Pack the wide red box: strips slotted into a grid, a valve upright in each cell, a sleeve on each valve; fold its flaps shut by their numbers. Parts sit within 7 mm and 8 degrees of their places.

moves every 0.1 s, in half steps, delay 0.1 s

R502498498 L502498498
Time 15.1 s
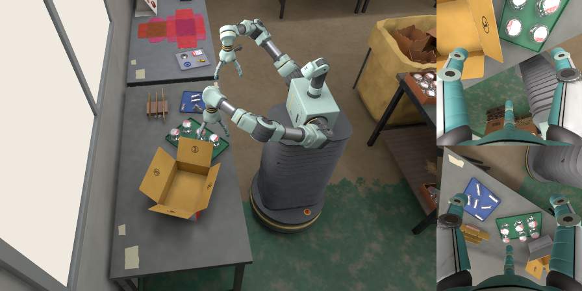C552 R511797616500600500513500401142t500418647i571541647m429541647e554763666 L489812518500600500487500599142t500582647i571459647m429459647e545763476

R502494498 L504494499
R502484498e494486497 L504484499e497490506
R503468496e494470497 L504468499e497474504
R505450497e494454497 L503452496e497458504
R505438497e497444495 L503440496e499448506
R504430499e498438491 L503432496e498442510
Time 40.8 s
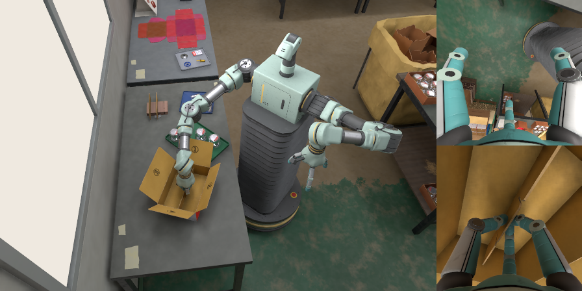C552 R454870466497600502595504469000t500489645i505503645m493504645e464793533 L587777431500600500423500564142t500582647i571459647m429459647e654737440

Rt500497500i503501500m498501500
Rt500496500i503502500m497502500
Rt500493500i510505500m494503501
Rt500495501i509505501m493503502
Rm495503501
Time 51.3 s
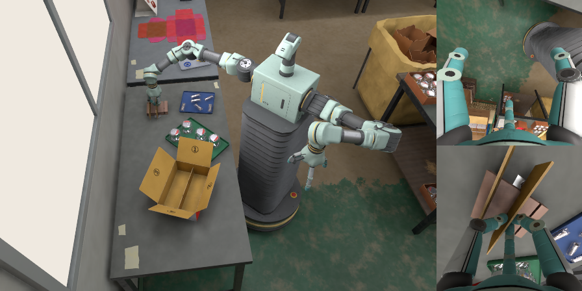C552 R398867625500600500599500511004t500488648i507505648m491506646e460776639 L587777431500600500423500564142t500582647i571459647m429459647e654737440

Rt500521488i479487482m525485483
Rt500528481i472482472m531481473
Rt500526482
hold
Ri472483474
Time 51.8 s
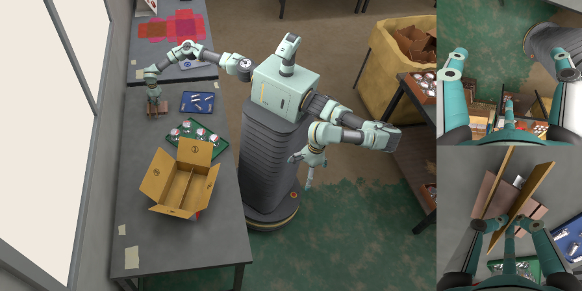C552 R398867625500600500599500511000t500491646i505504646m495504645e460776639 L587777431500600500423500564142t500582647i571459647m429459647e654737440

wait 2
R502486500
R502474500
R502456500
R504440501
R505418497500498500500
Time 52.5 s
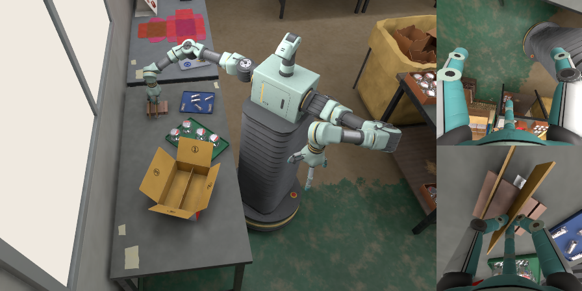C552 R398864625500600500599500511000t500491646i505504646m495504645e460775640 L587777431500600500423500564142t500582647i571459647m429459647e654737440

R505398493500496500500
R509380487500490500500
R510370478500486500500
R517366463498484500500
R522370447500482500500
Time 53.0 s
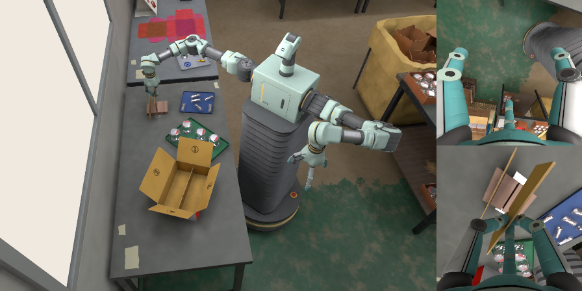C552 R399843623500600500599500516000t500491646i505504646m495504645e465772646 L587777431500600500423500564142t500582647i571459647m429459647e654737440

R530382428500480500500
R535396413500480500500
R543414396498480500500
R546430387498480500500
R550448379500480500500
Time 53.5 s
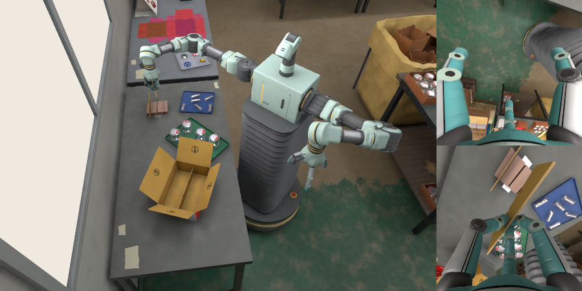C552 R405820608500600500596501529000t500491646i505504646m495504645e464770645 L587777431500600500423500564142t500582647i571459647m429459647e654737440

R553462374500480500500
R554478370500480500500
R554488370498480500500
R554498370498480500500e460494435 Le498498500
R554502370498480500500
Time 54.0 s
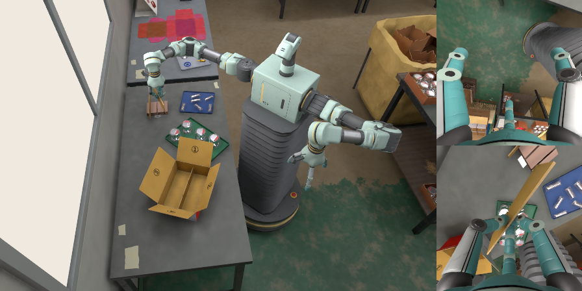C552 R415812581499600500590501543000t500491646i505504646m495504645e458770636 L587777431500600500423500564142t500582647i571459647m429459647e654737440

R554506370500480500500
R554506370500480500500
R554508370500480500500
R554508370498480500500
R554508370498480500500
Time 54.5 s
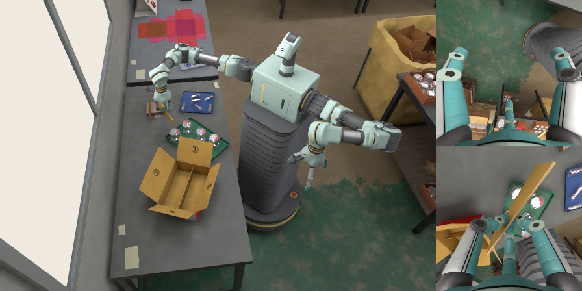C552 R426814553499600500583501556000t500491646i505504646m495504645e449769619 L587777431500600500423500564142t500582647i571459647m429459647e654736441

R554508370498480500500
R554506370498480502500
R554508370498480502500
R554512370498480502500
R552516369500480500500
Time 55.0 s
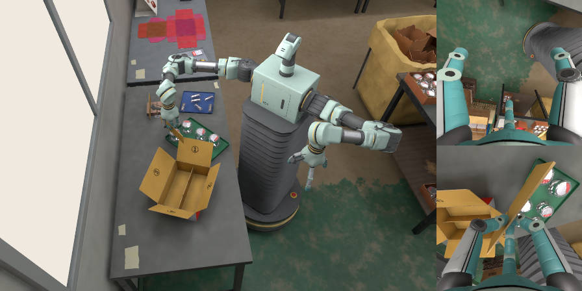C552 R438816526499600499574501568000t500491646i505504646m495504645e444770595 L587777431500600500423500564142t500582647i571459647m429459647e654736441

R551522371500480500500
R551526373500480502500
R550536377498480502500
R549548383498480502500
R545564393498482500500
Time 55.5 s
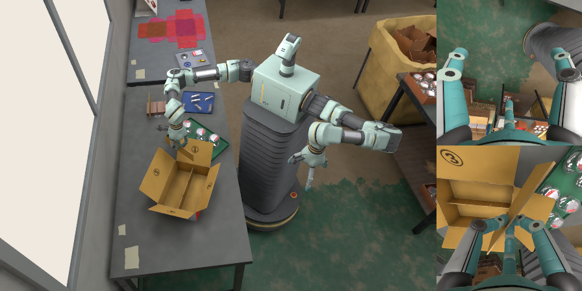C552 R448821498499600499563502578000t500491646i505504646m495504645e445772568 L587777431500600500423500564142t500582647i571459647m429459647e655736441

R541578404498484500500
R530586428498488502500
R519586453
R510568478
R505548493500498500500
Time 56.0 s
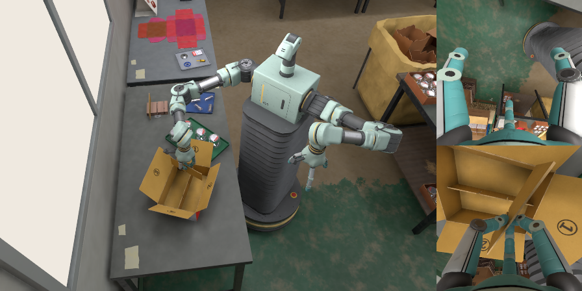C552 R456838478499600498554502584000t500491646i505504646m495504645e451781550 L587777430500600500423500564142t500582647i571459647m429459647e655736441

R502524500
hold
hold
hold
hold
hold
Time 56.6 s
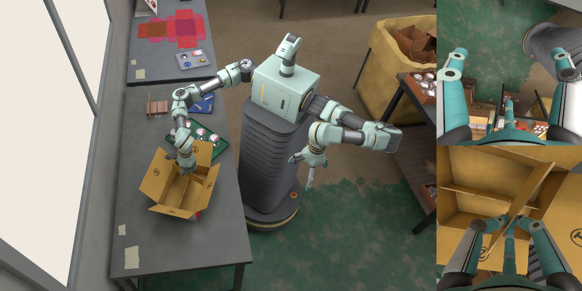C552 R457844477499600498553502585000t500491646i505504646m495504645e453785549 L587777431500600500423500564142t500582647i571459647m429459647e655736441

R499498504
R497498506
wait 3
R499506506
R497514507498500498500
R497528507499496496500
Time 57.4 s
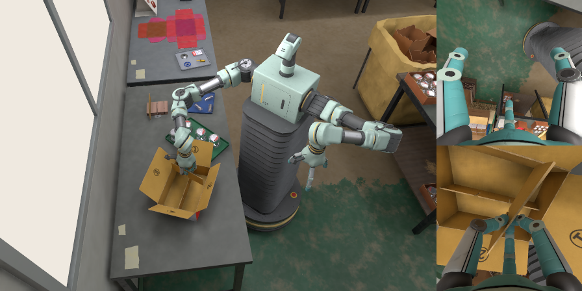C552 R457845477499600498553502585000t500491646i505504646m495504645e452785549 L587777431500600500423500564142t500582647i571459647m429459647e655736441

R497534506498490498500
R499532504500484500500
R500524502500480500500
R502516502500476500500
R500512502500476500500
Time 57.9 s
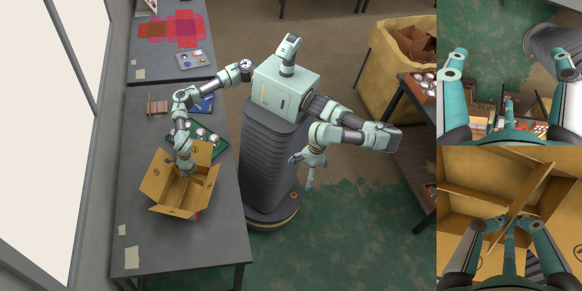C552 R456851478500600498547502588000t500491646i505504646m495504645e453789550 L587777431500600500423500564142t500582647i571459647m429459647e655736441

R502512502500478500500
R502510502500480500500
R501510504500484500500
R499510504500486502500
R499514504500490502500
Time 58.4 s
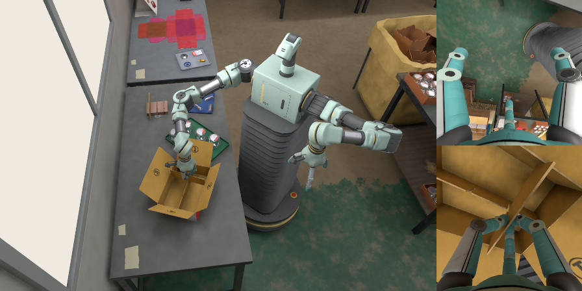C552 R456854478501600498532501595000t500491646i505504646m495504645e453790550 L587777431500600500423500564142t500582647i571459647m429459647e655736441

R500520502500492500500
R500526502
R500532502
R501532504
R501528504
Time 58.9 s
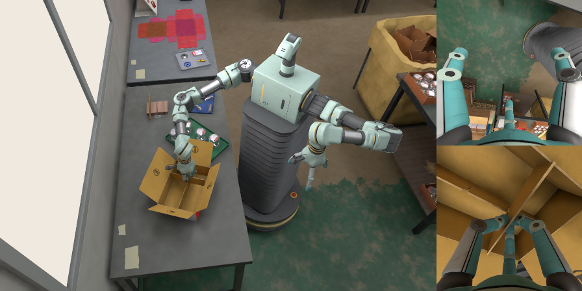C552 R456859478501600499527501596000t500491646i505504646m495504645e454792549 L587777431500600500423500564142t500582647i571459647m429459647e655736441

hold
R501508504
hold
hold
hold
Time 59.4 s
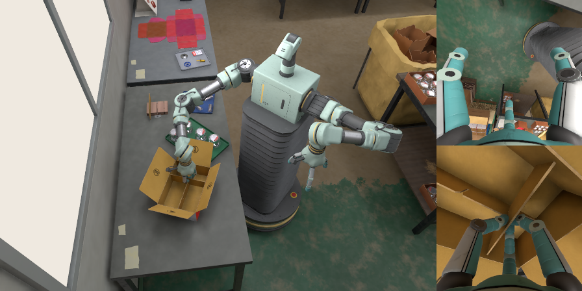C552 R456863478501600499527501596000t500491646i505504646m495504645e454794549 L587777431500600500423500564142t500582647i571459647m429459647e655736441

Rt500520488i478486482m523486482
Rt500507497i492495495m508495495
Rt500499500i501500500m499500500
Rt500498500i501501500m498501500
Rt500497499i502501499m497501499
R500498502t500497499i503502499m497501499
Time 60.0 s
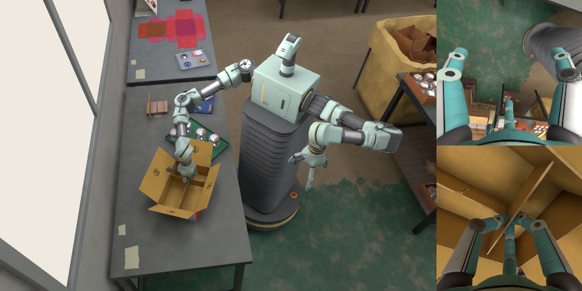C552 R456863478501600499527501596004t500488647i507505646m493505646e454794549 L587777431500600500423500564142t500582647i571459647m429459647e655736441

Rt500490499i510505500m491505500
Rt500492500m491505501
hold
Ri504502501m496502502
Rm498500501
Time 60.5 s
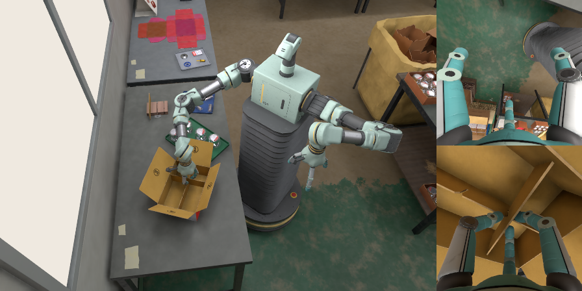C552 R456863478501600499527501596024t500479646i517510646m484510646e454794549 L587777431500600500423500564142t500582647i571459647m429459647e655736441

R500486502
R500474502
R500456502
R500446502498500502500
R498458491493498503500
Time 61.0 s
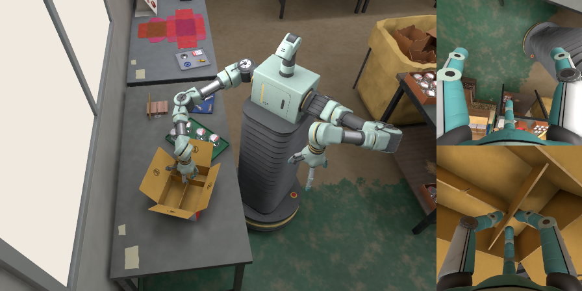C552 R456858478500600499527501596026t500479646i518511647m482510647e454792549 L587777431500600500423500564142t500582647i571459647m429459647e655736441

R495482485489498504500
R495512485
R498528491495500503500
R500538498
R500540502
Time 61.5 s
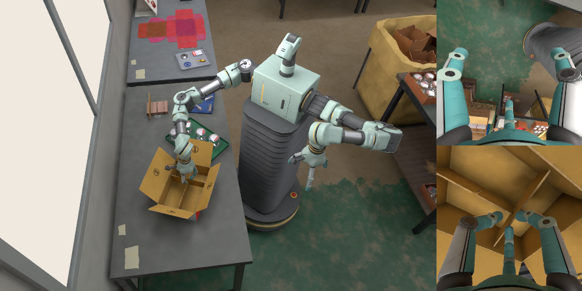C552 R455857475498600494526507596026t500479646i518511647m482510647e454791549 L587777431500600500423500564142t500582647i571459647m429459647e655736441

R501538504m499501500
R501532504e511530496
R501522504
hold
hold
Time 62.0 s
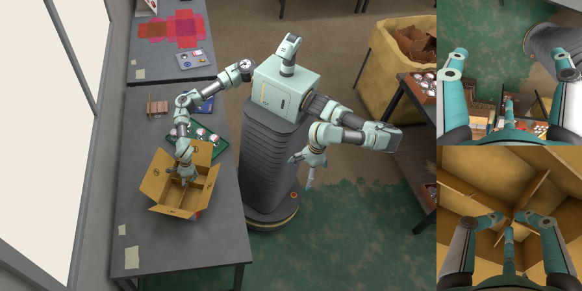C552 R455863475498600493526507596025t500479646i518510646m482510646e455796549 L587777431500600500423500564142t500582647i571459647m429459647e655736441

hold
hold
R501502504i501501501m499502502
R501492504
R501472504m499503502
R501454504i501501501
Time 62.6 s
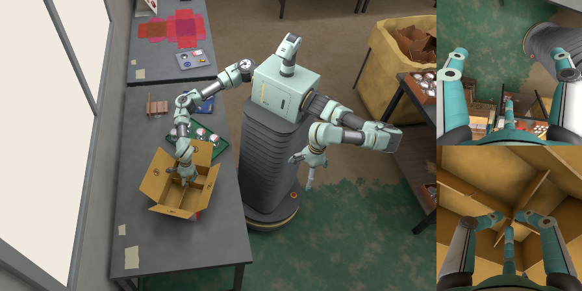C552 R455863475498600494526506596026t500479646i518510647m482510647e455796549 L587777431500600500423500564142t500582647i571459647m429459647e654736441

R502448502i500501500m499500500
R502456502i499500499m500499499
R501474504
hold
hold
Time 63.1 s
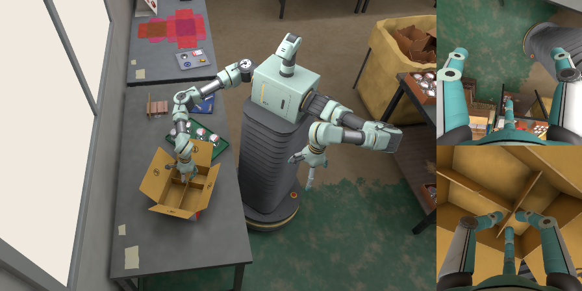C552 R455855475498600494526507596026t500479646i518511646m482511647e454791549 L587777431500600500423500564142t500582647i571459647m429459647e655736441

hold
hold
hold
R502488502
R499476504498502500500
R499456506498504500500
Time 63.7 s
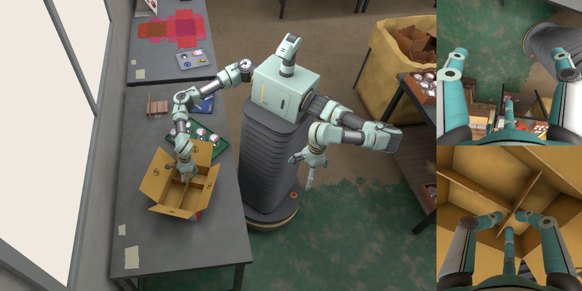C552 R455854475498600494526507596026t500479646i518511646m482511646e453791549 L587777431500600500423500564142t500582647i571459647m429459647e655736441

R495438513500506500500
R488416528500512498500
R481402545500518498500
R470402572500524498500
R462414592500526498500
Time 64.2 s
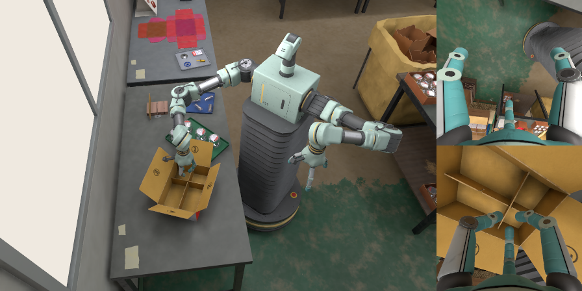C552 R453841479498600494532507594026t500479646i518511646m482511646e450783553 L587777431500600500423500564142t500582647i571459647m429459647e655736441

R452436611503528496500
R448458620503528496500
R445476626503528496500
R445490628502528498500
R447500628502530498500
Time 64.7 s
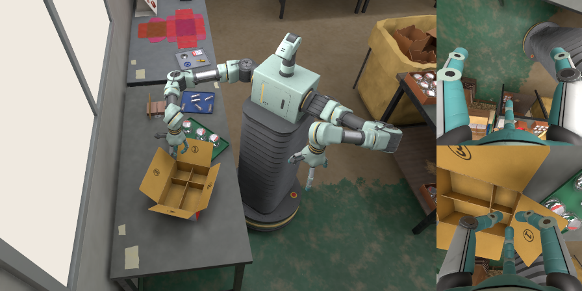C552 R443828500498600495550505586026t500479646i518511646m482511646e444776574 L587777431500600500423500564142t500582647i571459647m429459647e655736441

R447508628502530498500
R447516626500530498500
R445520626500528498500
R445520626502528498500
R447522626502528498500
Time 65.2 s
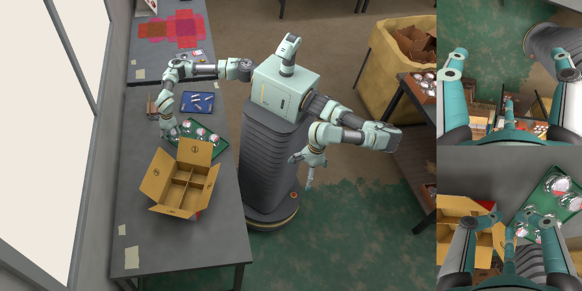C552 R431831527499600496568504573026t500479646i518511646m482511646e444776599 L587777431500600500423500564142t500582647i571459647m429459647e655736441

R447522626502528498500
R447522626502528498500
R447520626502530500500
R447520624502530500500
R447522624502530500500
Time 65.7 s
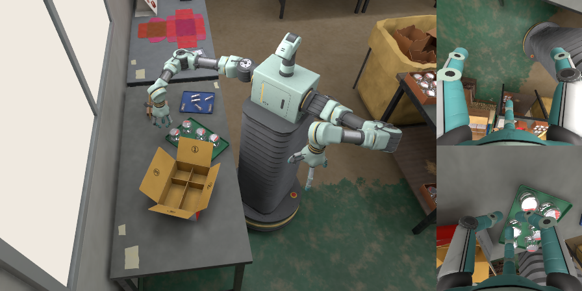C552 R419836553499600497582502558026t500479646i518511646m482511646e449776619 L587777431500600500423500564142t500582647i571459647m429459647e654736441

R447522624502528498500
R447522626502528498500
R447522626502528500500
R447522626502528500500
R447522624502530500500
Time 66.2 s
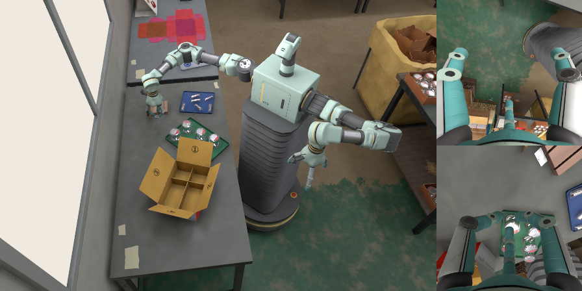C552 R407841580500600499592501539026t500479646i518511646m482511646e455775632 L587777431500600500423500564142t500582647i571459647m429459647e654736441

R447524624502530500500
R449524625502528500500
R450526623502526500500
R450526621502522500500
R455528607502516500500
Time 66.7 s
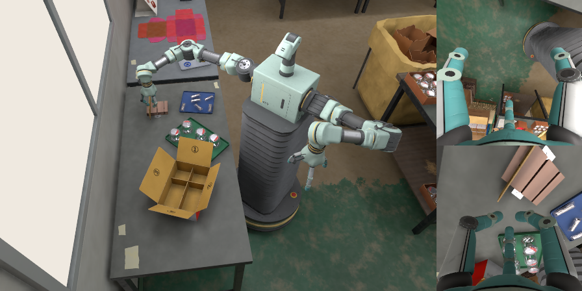C552 R395847606500600500598500519026t500479646i518511646m482511646e458775636 L587777431500600500423500564142t500582647i571459647m429459647e654736440

R462526590502510502500
R476522562
R486516542
R496510520500502500500
hold
